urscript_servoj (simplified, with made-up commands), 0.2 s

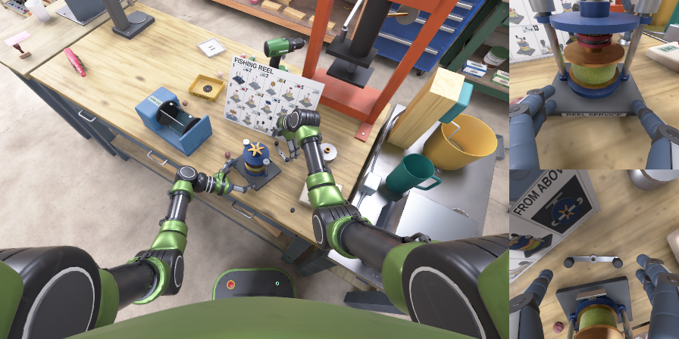R joints -6 19 74 19 -58 149, 635 -134 970, -2 0 -100, -85 -53 2, 121, tips 0 -70 146, 12 68 147, -12 68 147. L joints 1 5 66 66 -88 -6, 527 32 934, 56 -70 -45, -80 -60 -7, 109, tips 0 64 145, 12 -63 147, -12 -62 146. Torso joints 816. Base. Camera 94 -2 1802, 46 -1 -89, -2 -100 0
right: servoj([-0.1001, 0.3308, 1.2890, 0.3385, -1.0173, 2.6008])
right: rq_move(10)
right: set_thumb([0.000, -0.070, 0.146])
right: set_index([0.012, 0.068, 0.147])
right: set_middle([-0.012, 0.068, 0.147])
left: servoj([0.0247, 0.0791, 1.1564, 1.1552, -1.5421, -0.1000])
left: rq_move(34)
left: set_thumb([0.000, 0.064, 0.145])
left: set_index([0.012, -0.063, 0.147])
left: set_middle([-0.012, -0.062, 0.146])
set_torso([0.816])
set_base([0.000, 0.000, 0.0000])

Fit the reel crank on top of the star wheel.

right: servoj([-0.0975, 0.3318, 1.2575, 0.3365, -0.9765, 2.6023])
right: rq_move(9)
right: set_thumb([0.000, -0.070, 0.145])
right: set_index([0.012, 0.069, 0.147])
left: servoj([0.0197, 0.0815, 1.1347, 1.1355, -1.5257, -0.1042])
left: set_index([0.012, -0.063, 0.146])
left: set_middle([-0.012, -0.063, 0.146])
set_torso([0.815])
set_base([0.000, 0.000, -0.0002])
